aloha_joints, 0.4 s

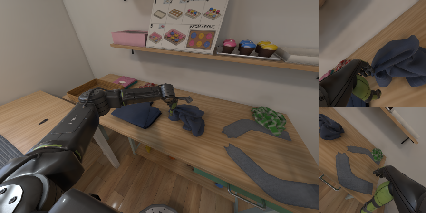R joints 39 131 -45 125 114 -37 6, 317 -453 1086, 0 0 -100, 100 0 0, 96, tips 15 -12 123, 21 106 124, 4 106 125, -13 107 122, -28 104 102. L joints 83 32 -88 88 51 -69 63, 603 124 950, 0 1 -100, -100 0 0, 52, tips 15 -13 124, 21 -80 125, 4 -80 125, -12 -81 122, -28 -83 109. Torso joints 430. Base. Head 20 40. Camera 101 28 1409, 72 26 -64, 34 -94 0
[1.450, 0.559, -1.531, 1.541, 0.899, -1.209, 1.092, 0.54, 0.015, -0.013, 0.124, 0.021, -0.080, 0.125, 0.004, -0.080, 0.125, -0.012, -0.081, 0.122, -0.028, -0.083, 0.109, 0.679, 2.289, -0.780, 2.189, 1.982, -0.654, 0.097, 1.00, 0.015, -0.012, 0.123, 0.021, 0.106, 0.124, 0.004, 0.106, 0.125, -0.013, 0.107, 0.122, -0.028, 0.104, 0.102, 0.430, 0.000, 0.000, 0.000, 0.351, 0.700]

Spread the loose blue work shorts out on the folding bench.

[1.435, 0.558, -1.534, 1.536, 0.885, -1.197, 1.097, 0.54, 0.015, -0.013, 0.124, 0.021, -0.079, 0.125, 0.004, -0.081, 0.126, -0.012, -0.081, 0.122, -0.027, -0.083, 0.109, 0.679, 2.289, -0.780, 2.189, 1.982, -0.654, 0.097, 1.00, 0.015, -0.012, 0.123, 0.021, 0.106, 0.124, 0.004, 0.106, 0.125, -0.013, 0.107, 0.122, -0.028, 0.104, 0.102, 0.430, 0.000, 0.000, 0.000, 0.350, 0.700]
